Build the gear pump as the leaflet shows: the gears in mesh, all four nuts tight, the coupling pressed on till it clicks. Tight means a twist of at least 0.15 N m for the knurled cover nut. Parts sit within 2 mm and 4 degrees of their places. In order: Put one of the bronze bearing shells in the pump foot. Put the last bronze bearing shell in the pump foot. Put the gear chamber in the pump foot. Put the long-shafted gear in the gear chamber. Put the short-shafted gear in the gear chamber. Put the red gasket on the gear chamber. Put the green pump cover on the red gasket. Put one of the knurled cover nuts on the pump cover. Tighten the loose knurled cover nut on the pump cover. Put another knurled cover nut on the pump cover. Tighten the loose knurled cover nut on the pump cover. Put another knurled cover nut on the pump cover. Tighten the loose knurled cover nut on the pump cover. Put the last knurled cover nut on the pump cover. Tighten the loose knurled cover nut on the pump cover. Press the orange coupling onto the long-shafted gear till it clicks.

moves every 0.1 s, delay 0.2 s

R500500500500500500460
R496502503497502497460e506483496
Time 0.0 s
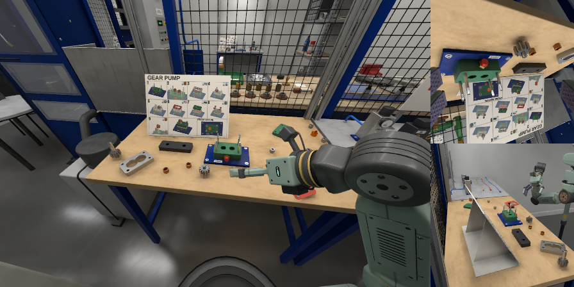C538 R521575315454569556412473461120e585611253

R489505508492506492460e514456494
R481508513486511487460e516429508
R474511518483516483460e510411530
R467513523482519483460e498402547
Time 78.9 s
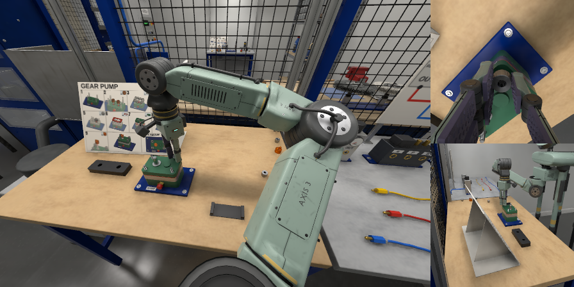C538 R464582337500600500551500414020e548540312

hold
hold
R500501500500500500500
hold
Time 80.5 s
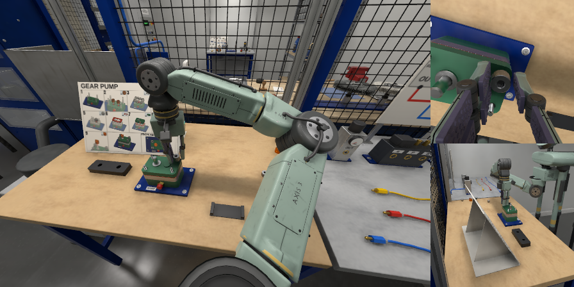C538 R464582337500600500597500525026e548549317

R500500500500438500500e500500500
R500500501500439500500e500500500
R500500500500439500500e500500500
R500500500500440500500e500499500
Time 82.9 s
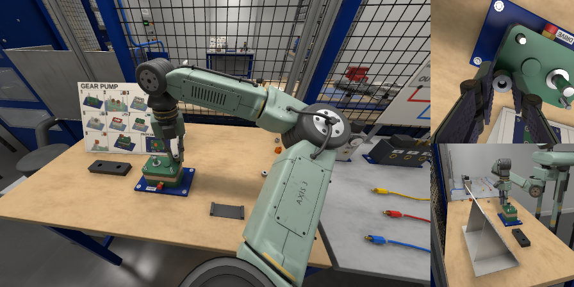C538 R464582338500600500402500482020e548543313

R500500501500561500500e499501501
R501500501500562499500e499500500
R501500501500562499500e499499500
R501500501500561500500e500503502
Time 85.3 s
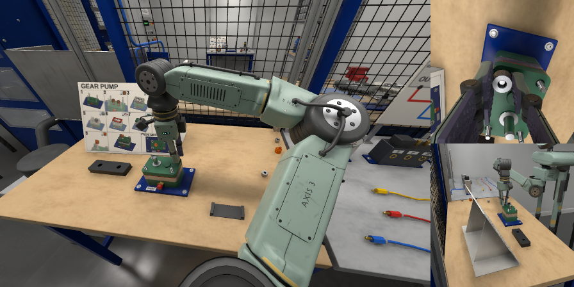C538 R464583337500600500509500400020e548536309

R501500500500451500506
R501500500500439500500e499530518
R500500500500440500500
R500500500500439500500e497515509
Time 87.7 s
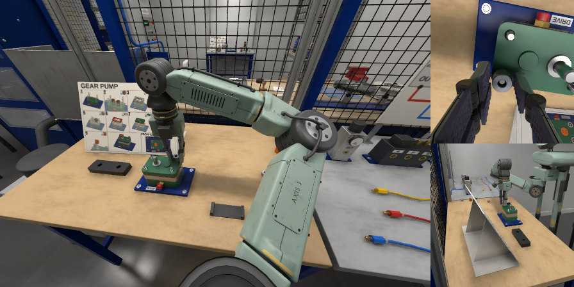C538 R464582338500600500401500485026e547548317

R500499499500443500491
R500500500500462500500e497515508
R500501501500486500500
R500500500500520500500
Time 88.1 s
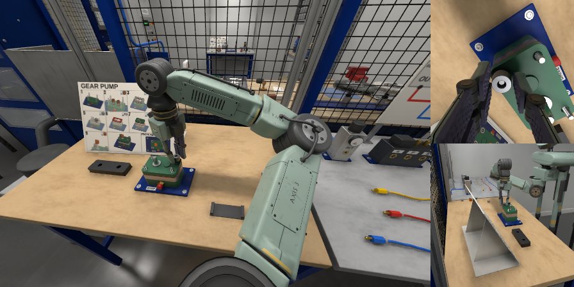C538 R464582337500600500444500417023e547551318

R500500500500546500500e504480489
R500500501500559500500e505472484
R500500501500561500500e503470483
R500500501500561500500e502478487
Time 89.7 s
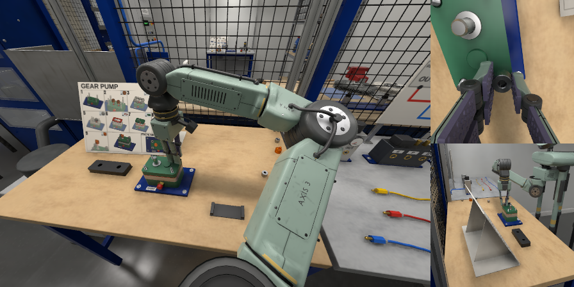C538 R464583337500600499541501591020e548540312

R501500501500560499500e500500501
R501500500500561499500e500498499
R501500500500562500500e500502500
R501500500500562500500e501502500
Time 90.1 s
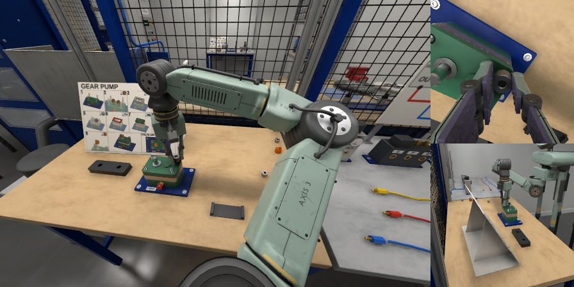C538 R464583337500600500596500528020e549540312

R501500500500561500500e500500500
R501500500500561499500e500500501
R501500500500561499500e499502502
R501500500500562500500e500497498
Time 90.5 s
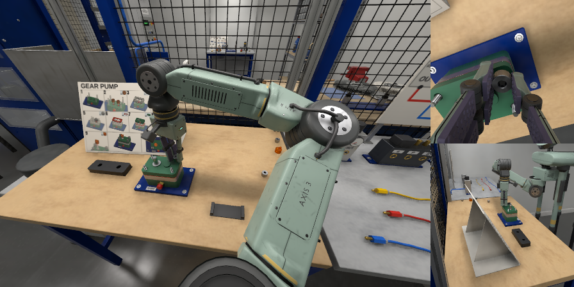C538 R464583337499600500583500445020e549540311

R501500500500558500500
R501500500500537500500
hold
hold
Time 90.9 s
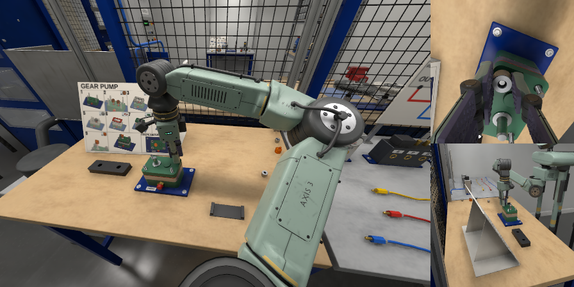C538 R464583337499600500516500401020e549538310

hold
R501500500500475499506
R501500500500450499500
R501500500500437500500e498530518
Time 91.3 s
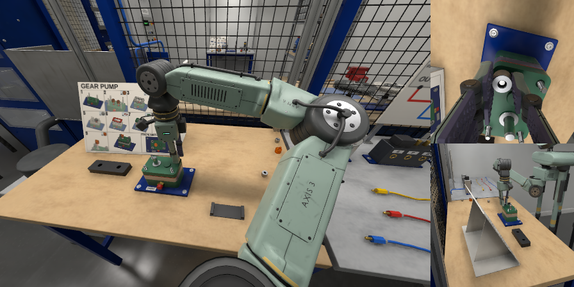C538 R464583337499600500512500401020e549537309

R500500500500437500500
R500500500500436500500e497517510
R500501500500438500500e499507504
R501500500500437500500e500500500
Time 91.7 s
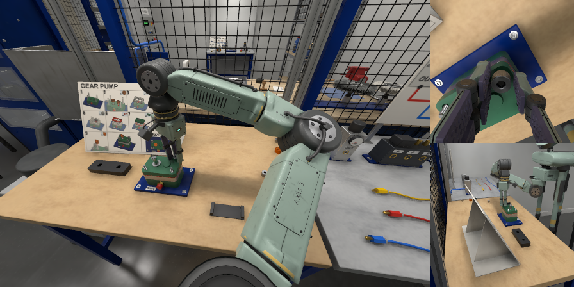C538 R464583337500600500583500445026e548547316

R500500500500436500500e500496498
R500500501500437500500e500495498
R500500500501437500500e499501501
R500500501501438500500e500501501
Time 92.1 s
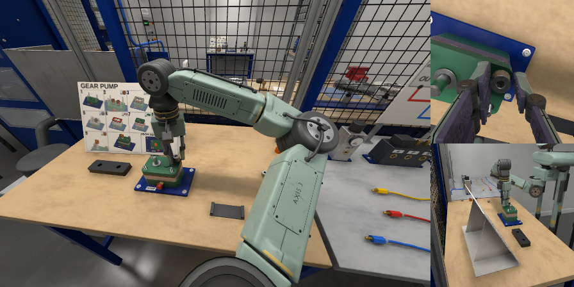C538 R464583337500600499595500531026e548548316

R500500500500438500500e499501501
R500500500500438500500e500500500
R500500500500436500500e499500500
R500500501500437500500e499501501
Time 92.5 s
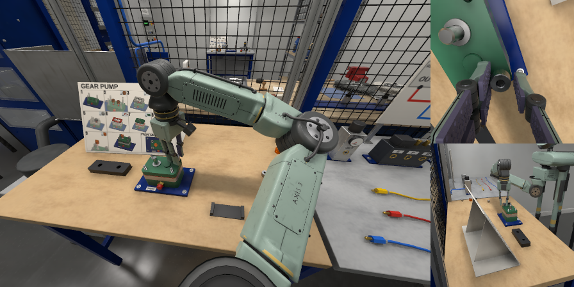C538 R464583338500600500536500593026e548549317

R499500501500442500474e499498500
R499500500500460500500e500497499
R500500500500485500500
R500500500500520500500
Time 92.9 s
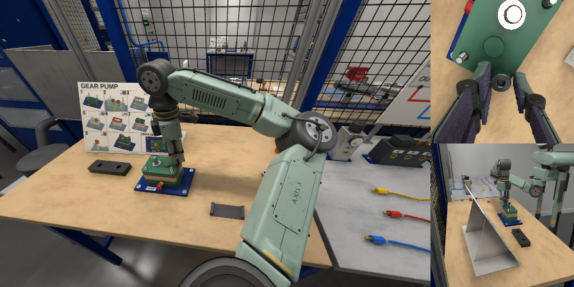C538 R464583338500600500454500589023e547549317

R501500500500546500500e503479487
R501500500501559500500
R501500500500563500500e502484490
R501500500500563499500e500496498
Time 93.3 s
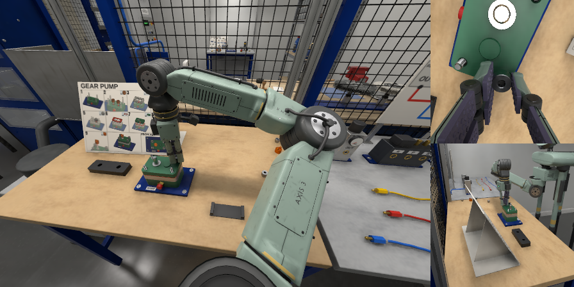C538 R464583338500600500486500599020e548545314

R501500500500561500500e500500500
R501500500500561500500e500499499
R501500500500562500500e500501501
R501500500500563500500e500502501
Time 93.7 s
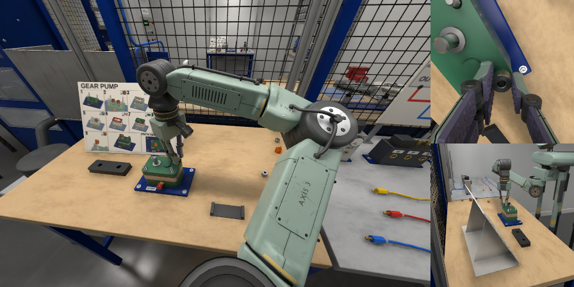C538 R464583337500600500568500574019e549541312

R501500500500558500500e500500500
R501500501500538500500
hold
hold
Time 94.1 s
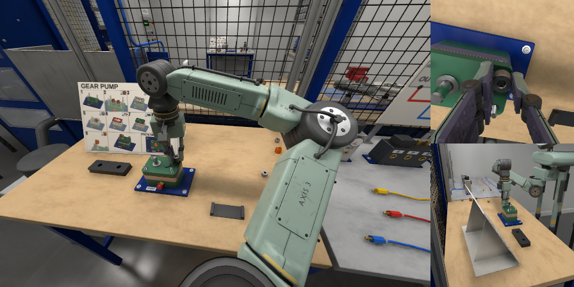C538 R464583337500600500600500499019e549541312

hold
R501500501500507500500
R501500501500514500500e499503502
R501500500500518499500e499508505
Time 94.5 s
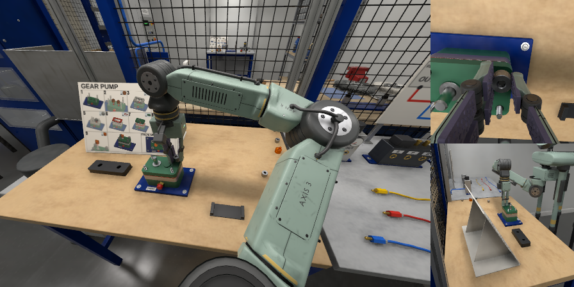C538 R464583337500600500600500493019e549540311

R501500500500518499500
R501500500500518500500
R501500500500518500500
R501500500500514500500
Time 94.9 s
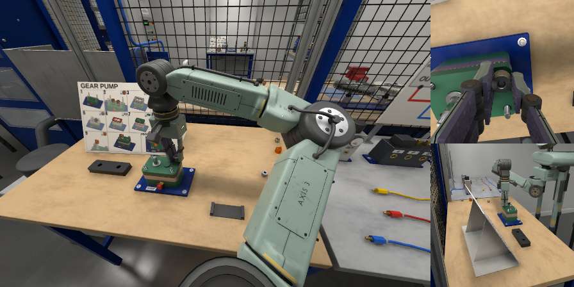C538 R464583337500600500595500469019e548541312

R501500501500509500500e500500500
R501500501500507499500e500504503
R501500501500507499500
R501500500500507500500e500504502
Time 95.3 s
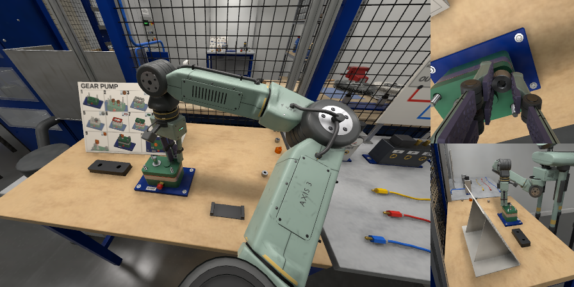C538 R464583337499600500588500453019e549540311

R501500500500506500500
R501500500500506500500
R501500500500507500500
R502500500500507500500
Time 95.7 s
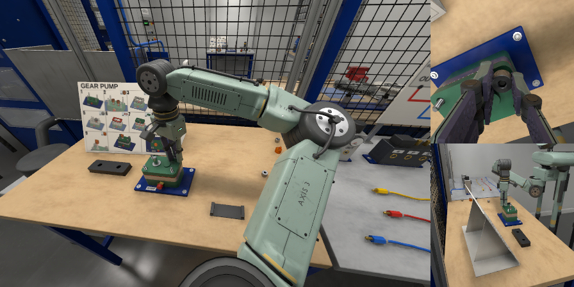C538 R464583337500600500584500446019e549541312

R502500500500507499500
R500500500500500500500
hold
hold
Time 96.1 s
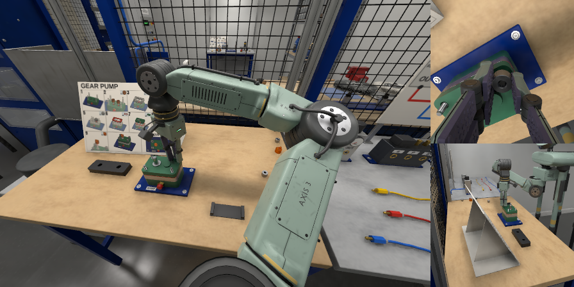C538 R464583337500600500580500439019e549540312

hold
hold
R500500500500499500515
R500500500500499500509
hold
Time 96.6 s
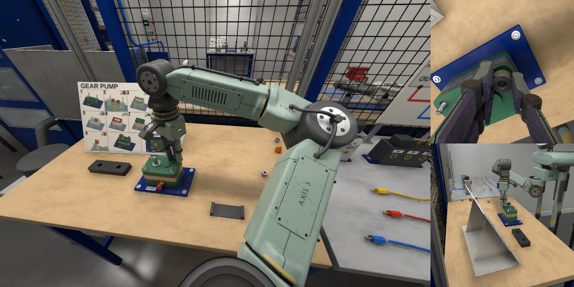C538 R464583337499600500581500441019e549541312

hold
R500499500
R500489500
R502478500501499500511
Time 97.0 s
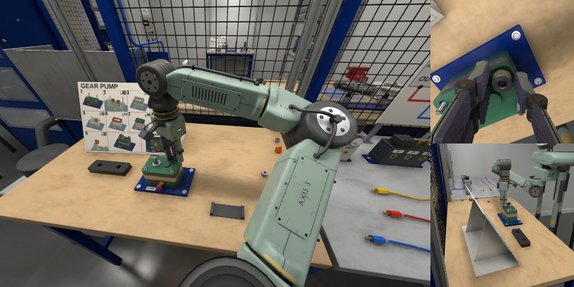C538 R464583337499600500581500442028e549541312

R517479501508490500500
R536490502516480500500
R550502502520473498500e549524469
R553510502520471495500e551532464
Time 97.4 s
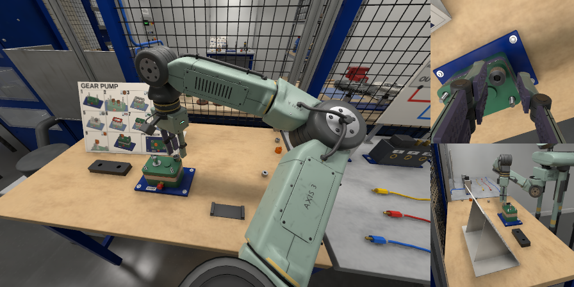C538 R468576338499600507586505450038e550539310

R554513502517470492500e548526454
R556515501513470489500e543524450
R556514501507471485500e535513448
R555515500502471483500e527513453
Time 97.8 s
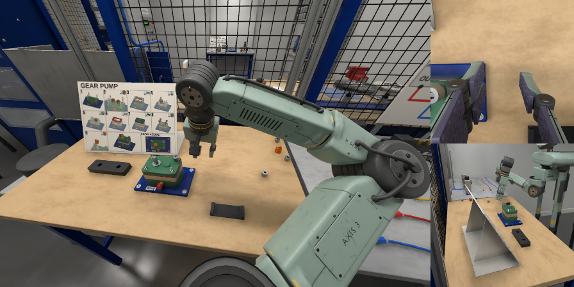C538 R490580338497595532599506491039e571551295

R555515500498472483500e520507454
R557515500494471485500e517510457
R556515500489470488500e512504461
R554515499485470491500e506499470
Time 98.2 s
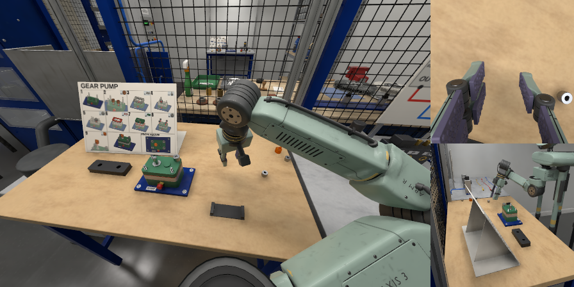C538 R513586339504594535594484531039e583557275

R553514499481470495500e503493478
R550513499479471499500e499487488
R538515499483478500500e498491497
R524517499489486500500e500501501
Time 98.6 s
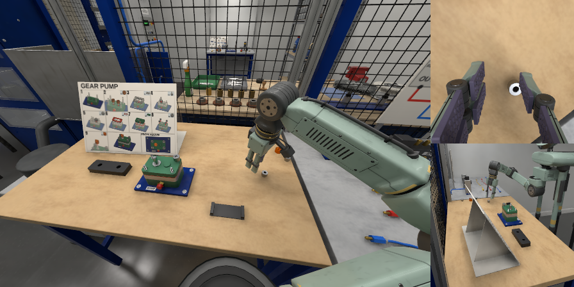C538 R536592338502599514570489571039e587558261

R511512500495493500500e501505503
Re501502500
R500500500
hold
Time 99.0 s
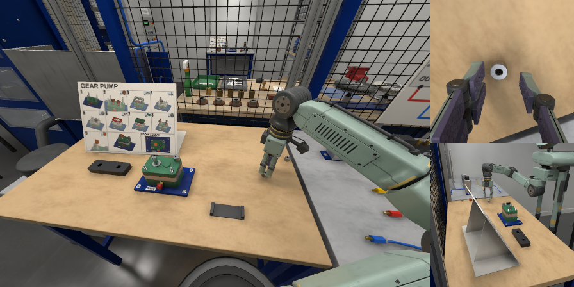C538 R545598338500600500556500583039e586557260

R500501500
R498505500
R496510499
R496514499
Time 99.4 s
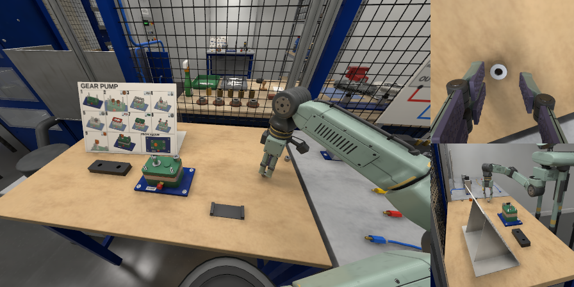C538 R545598338500600500556500583039e586557260

R498514499500500500490
R500510499
R500504500
hold
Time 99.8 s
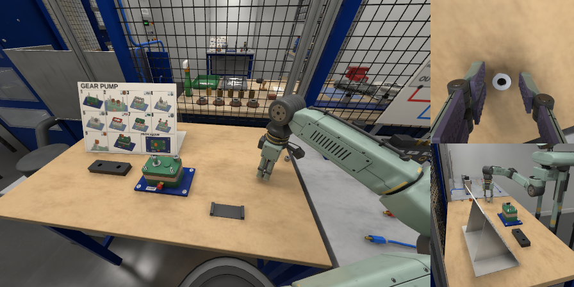C538 R544603338500600500556500583036e587559260

R500500500500500500471
R500500500
hold
hold
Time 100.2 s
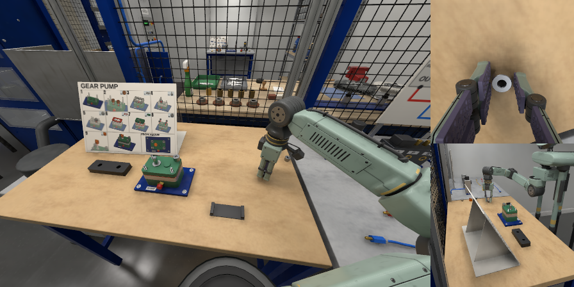C538 R544604338500600500556500583023e587560260

hold
hold
R500499500
R499489500
